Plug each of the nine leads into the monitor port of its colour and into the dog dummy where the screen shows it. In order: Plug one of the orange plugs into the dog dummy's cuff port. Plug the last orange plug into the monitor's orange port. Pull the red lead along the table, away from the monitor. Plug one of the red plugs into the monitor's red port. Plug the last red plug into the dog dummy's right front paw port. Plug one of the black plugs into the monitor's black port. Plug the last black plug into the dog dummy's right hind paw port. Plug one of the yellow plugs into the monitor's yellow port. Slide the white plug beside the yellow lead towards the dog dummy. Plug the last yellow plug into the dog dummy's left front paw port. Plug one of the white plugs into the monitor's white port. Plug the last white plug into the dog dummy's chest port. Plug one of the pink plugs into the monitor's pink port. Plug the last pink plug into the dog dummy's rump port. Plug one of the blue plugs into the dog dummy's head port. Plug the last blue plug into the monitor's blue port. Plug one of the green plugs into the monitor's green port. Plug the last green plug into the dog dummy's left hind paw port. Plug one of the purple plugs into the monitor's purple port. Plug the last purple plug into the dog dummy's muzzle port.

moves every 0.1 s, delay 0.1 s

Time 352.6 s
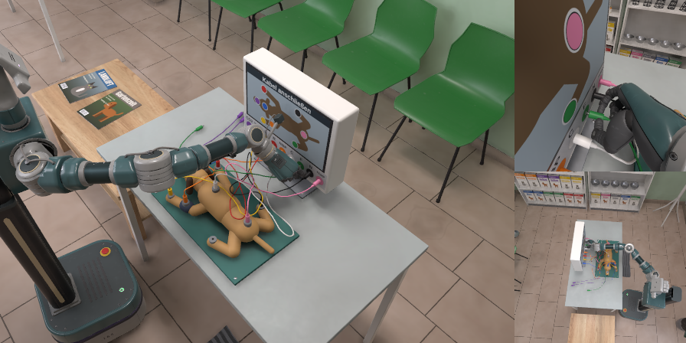C548 R535775498536585540567507426001t517534606i519557609m506545563r490543556l478542550e434722449

Ri503485490
hold
R500499503t503518490i504483488
R500499504t504526483i506476481l501500501
R501498506t504527482i506476480
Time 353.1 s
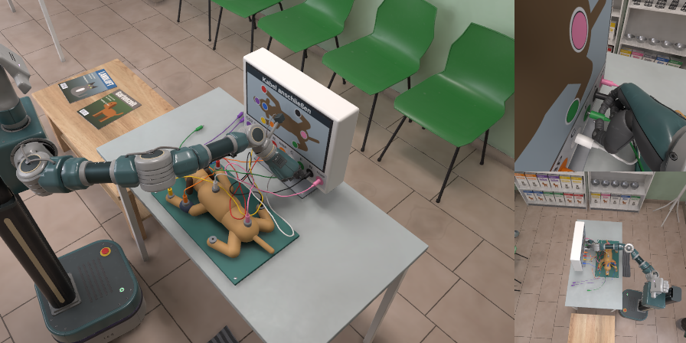C548 R535775498535585540567507426001t517534606i518556608m506545563r490543556l478542550e435722449

R503498508t505527481i506475479
R505498509
R504498509
hold
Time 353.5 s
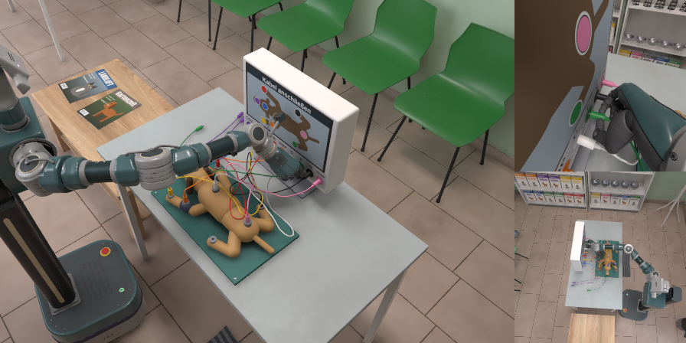C548 R537775499536585539567506426001t516535606i518557608m506545563r490543556l478542551e435723452

hold
R498500502t505525482i506476481
R496500499t504519489i504482488
Rt501507497i501493497
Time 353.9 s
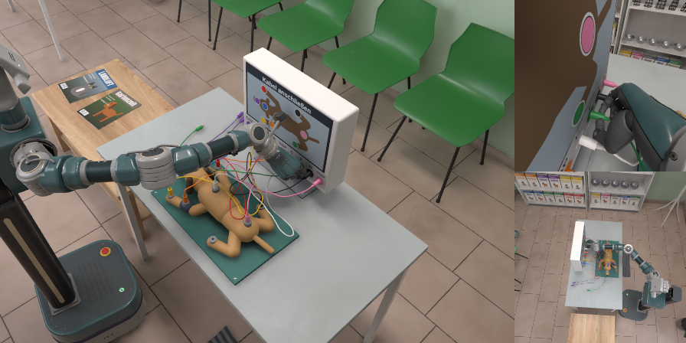C548 R537775499536585540567506426001t516535606i518557609m506545563r490543556l478542551e435722451

Rt500499500i500500499
Rt499498500i500501500
Rt499498500i500501500
R499500501t500497500i500502500
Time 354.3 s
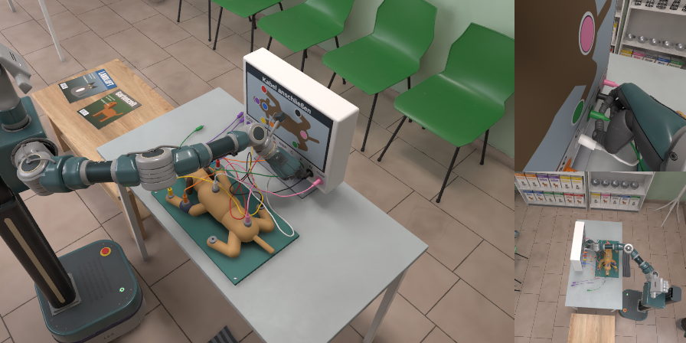C548 R536775499535585540568507427003t516534607i518558609m506545563r490543556l478542551e435722450

Rt499495500i499504500
Rt499495500i499505500
Rt499495500
Rt500493501i499508500m500499505r500500503l500500502
Rt501492501i499508500m500499506r500500504l501498505
